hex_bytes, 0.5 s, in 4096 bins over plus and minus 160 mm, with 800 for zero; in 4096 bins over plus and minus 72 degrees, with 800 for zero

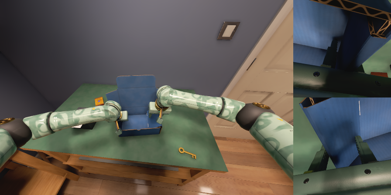R 50 477 359, -17 96 22, -98 -16 -7, 53. L -159 519 359, -2 91 42, -100 1 -7, 21. Base. Camera 541, 0 67 74, 100 0 0

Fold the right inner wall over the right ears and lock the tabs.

7A074F9338D16C57B7B17800800800800800800D03800800800
